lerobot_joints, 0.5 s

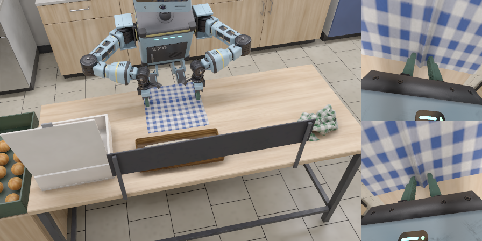R joints 115 47 -94 118 84 -85 -15, 443 -189 14, 0 1 -100, 100 -5 0, 28. L joints 120 33 -98 112 86 -82 -14, 455 117 14, 0 0 -100, -100 5 0, 29. Torso joints 363. Base. Camera 1965 -249 1386, -69 12 -71, 20 98 -3
{"right_j1.pos": 115.3, "right_j2.pos": 46.6, "right_j3.pos": -93.6, "right_j4.pos": 118.4, "right_j5.pos": 83.6, "right_j6.pos": -84.8, "right_j7.pos": -14.8, "right_grip.pos": 26, "left_j1.pos": 119.6, "left_j2.pos": 33.2, "left_j3.pos": -98.4, "left_j4.pos": 111.5, "left_j5.pos": 86.3, "left_j6.pos": -82.0, "left_j7.pos": -14.1, "left_grip.pos": 26, "t1.pos": 362.6, "forward.pos": 0.0, "left.pos": 0.0, "turn_left.pos": 0.0}

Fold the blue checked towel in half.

{"right_j1.pos": 115.0, "right_j2.pos": 47.1, "right_j3.pos": -93.6, "right_j4.pos": 118.7, "right_j5.pos": 83.3, "right_j6.pos": -84.5, "right_j7.pos": -15.1, "right_grip.pos": 7, "left_j1.pos": 119.4, "left_j2.pos": 33.4, "left_j3.pos": -98.6, "left_j4.pos": 111.3, "left_j5.pos": 86.1, "left_j6.pos": -82.2, "left_j7.pos": -14.5, "left_grip.pos": 8, "t1.pos": 362.4, "forward.pos": 0.0, "left.pos": 0.1, "turn_left.pos": 0.0}
